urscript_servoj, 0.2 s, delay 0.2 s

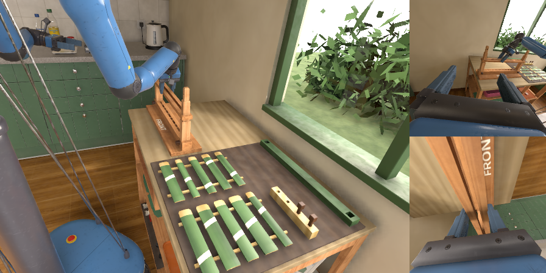R joints -6 16 89 17 -88 -42, 591 -98 177, 27 32 -91, -77 64 0, 43. L joints 50 25 71 83 -107 94, 528 418 318, 54 -83 -14, -84 -55 0, 94. Torso joints 803. Base. Camera -319 -737 589, 78 35 -52, 45 -89 7
servoj([-0.1031, 0.2854, 1.5609, 0.2917, -1.5291, -0.7403]) # right
rq_move(137) # right
servoj([0.8704, 0.4389, 1.2367, 1.4526, -1.8754, 1.6374]) # left
rq_move(0) # left
set_torso([0.803])
set_base([0.000, 0.000, 0.0000])

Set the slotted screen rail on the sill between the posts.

servoj([-0.1039, 0.2834, 1.5386, 0.2887, -1.5072, -0.7457]) # right
rq_move(164) # right
set_base([0.000, 0.000, 0.0003])
